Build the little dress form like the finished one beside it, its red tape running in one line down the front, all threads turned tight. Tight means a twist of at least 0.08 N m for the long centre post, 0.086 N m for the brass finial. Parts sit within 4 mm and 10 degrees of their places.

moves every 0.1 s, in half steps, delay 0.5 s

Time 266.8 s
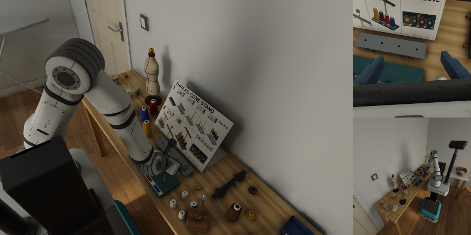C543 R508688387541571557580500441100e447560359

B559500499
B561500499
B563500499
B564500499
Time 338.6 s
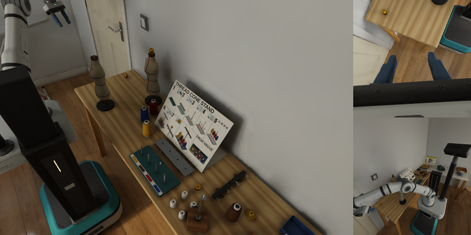C543 R333632598544587478456500410055e321580519

R512510502505494509500
R530522502508490517500
R548534503511486524500
R568548504510488526500
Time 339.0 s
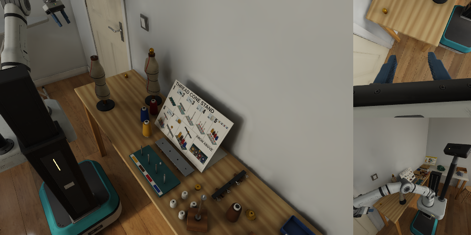C543 R333632599544587478456500410055e321580519

R580554504511492524500
R584558504509496520500
R585558502506500515500
R585560502504504511500
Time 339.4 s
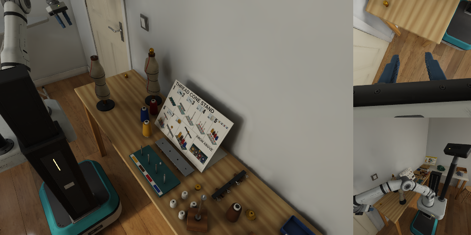C543 R338637599535592485462499407045e326574515

R587560503505504509500
R587560501503504508500
R585560500503506507500
R585564500503504505500
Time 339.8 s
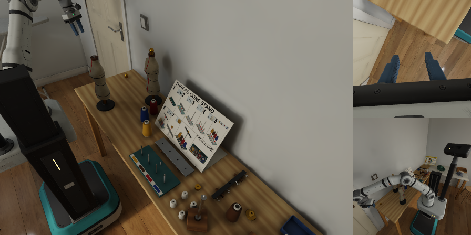C543 R356649600521597492466500406045e338572514

R585564498503502505500
R583564498501502504500
R583566500501500504500
R579570499503498507500
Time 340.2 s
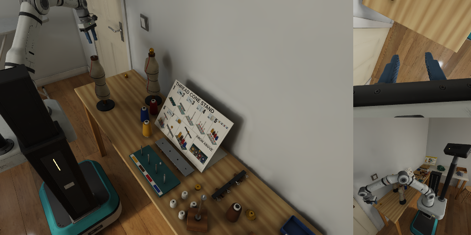C543 R375662600514599494462500407045e348577517

R577572497503496507500
R575574499503494507500
R569580498503492507500
R561584497505490507500
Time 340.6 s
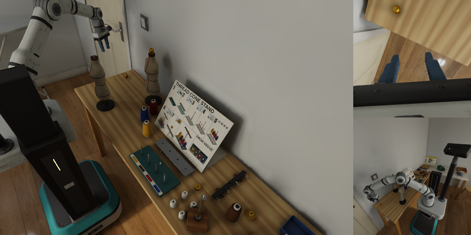C543 R393677600511599495461499408045e359585520

R551584497505490507500
R536578499503492507500
R522568501501494504500
R510548499502496502500
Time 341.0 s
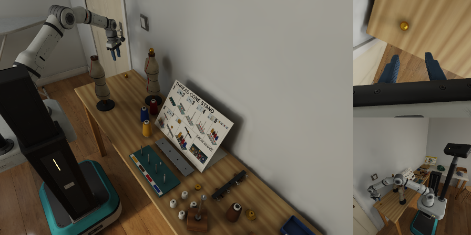C543 R409693599505600497465499406045e370596524

R502528498502498502500
R500512500
hold
hold
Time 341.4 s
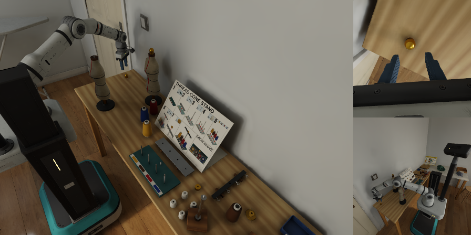C543 R417710599500600499471499404045e378609527

hold
hold
R500514502
R498530502
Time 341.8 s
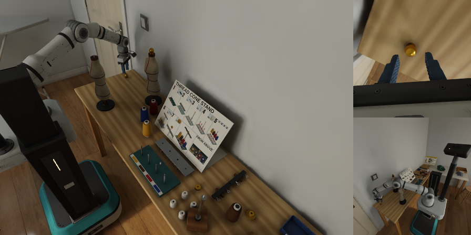C543 R418714599499600500472500404045e378611527

R498544502
R497546504
R498540502
R500526502
R500512500
